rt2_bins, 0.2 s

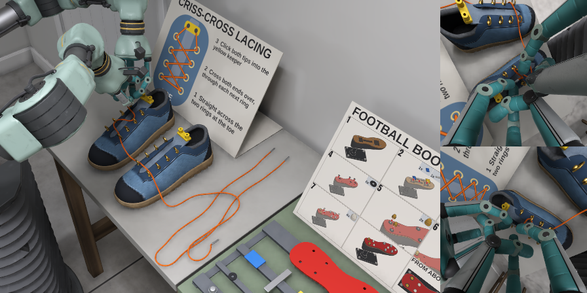R 505 114 167, 35 34 -87, -73 -49 -48, 18, tips 0 24 115, 12 7 147, -12 7 147. L 523 135 150, -14 -42 -90, -80 -49 35, 10, tips 0 -28 100, 6 -3 145, -4 -3 145. Base. Camera 461 -954 1000, 18 69 -70, 97 -26 0

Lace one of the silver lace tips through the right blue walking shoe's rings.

0 131 130 122 134 124 132 223 128 128 128 128 128 128 128 128 128 128 128 128 128 128 128 227 128 128 128 128 128 128 128 128 128 128 128 128
